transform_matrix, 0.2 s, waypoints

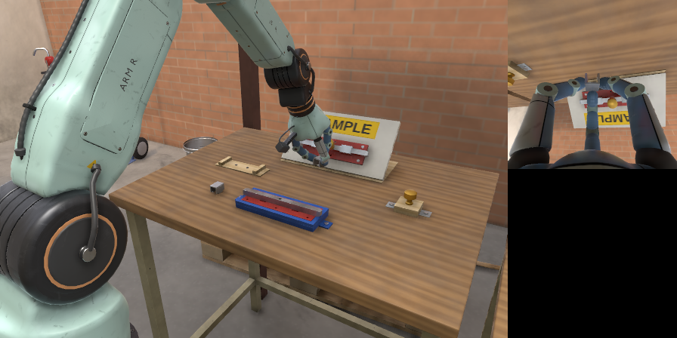R 579 -103 90, 43 -15 -89, 71 66 23, 18, tips 0 -19 146, 16 10 146, -11 7 145. Base. Camera -238 -373 456, 79 44 -42, 47 -88 -5
matrix: -0.553 0.713 0.432 0.579 0.735 0.661 -0.150 -0.103 -0.392 0.234 -0.889 0.090; gripper: 0.018; thumb: 0.000 -0.019 0.146; index: 0.016 0.010 0.146; middle: -0.011 0.007 0.145
base: 0.000 0.000 0.000

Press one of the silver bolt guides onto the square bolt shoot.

matrix: -0.212 0.919 0.333 0.543 0.898 0.317 -0.306 -0.103 -0.386 0.234 -0.892 0.090; gripper: 0.003; thumb: 0.000 -0.011 0.143; index: 0.009 0.002 0.142; middle: -0.006 0.004 0.141
base: -0.001 0.000 0.000
